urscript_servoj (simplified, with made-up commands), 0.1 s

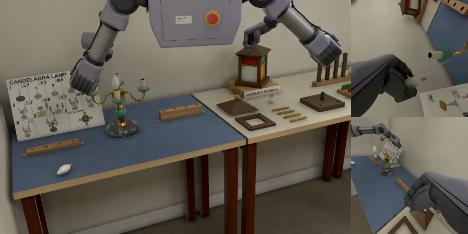R joints 4 47 129 83 -83 -6, 395 -256 376, -21 25 -94, 66 75 5, 0, tips 15 41 124, 21 52 125, 5 49 125, -12 41 60, -27 39 55. L joints 2 32 108 30 -48 -54, 567 433 322, 59 45 -67, -65 76 -6, 25, tips 15 -27 124, 22 -68 125, 5 -66 125, -12 -43 56, -28 -40 50. Torso joints 710. Base. Camera -1339 68 831, 92 1 -40, -1 -100 -5
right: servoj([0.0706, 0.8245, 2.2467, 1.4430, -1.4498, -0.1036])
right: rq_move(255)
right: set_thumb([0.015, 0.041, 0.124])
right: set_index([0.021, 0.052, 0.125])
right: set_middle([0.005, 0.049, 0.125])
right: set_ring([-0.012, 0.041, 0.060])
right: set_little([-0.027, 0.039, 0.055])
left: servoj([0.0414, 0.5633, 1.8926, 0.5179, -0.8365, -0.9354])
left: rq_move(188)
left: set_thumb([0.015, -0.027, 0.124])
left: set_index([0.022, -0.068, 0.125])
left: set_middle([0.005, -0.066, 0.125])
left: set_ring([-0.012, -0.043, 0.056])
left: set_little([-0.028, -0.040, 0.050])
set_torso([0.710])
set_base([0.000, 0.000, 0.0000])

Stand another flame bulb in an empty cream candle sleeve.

right: servoj([0.0694, 0.8257, 2.2469, 1.4441, -1.4471, -0.1037])
right: set_thumb([0.016, 0.045, 0.123])
right: set_index([0.021, 0.049, 0.124])
right: set_middle([0.005, 0.049, 0.124])
right: set_ring([-0.011, 0.041, 0.060])
left: servoj([0.0079, 0.3579, 1.9765, 0.3219, -0.8409, -1.1003])
left: rq_move(226)
left: set_thumb([0.017, -0.045, 0.118])
left: set_index([0.021, -0.058, 0.123])
left: set_middle([0.005, -0.057, 0.122])
left: set_ring([-0.012, -0.042, 0.056])
left: set_little([-0.027, -0.039, 0.051])
set_base([0.000, 0.000, 0.0001])
